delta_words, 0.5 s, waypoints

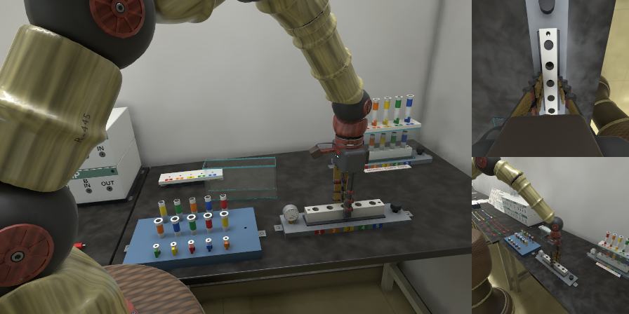R 244 500 704, 0 100 0, 6 0 -100, 30. Base. Camera 1352, -4 43 90, 100 9 0

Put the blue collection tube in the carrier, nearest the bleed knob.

R right 0 tipaway 0 open 15 B500500500
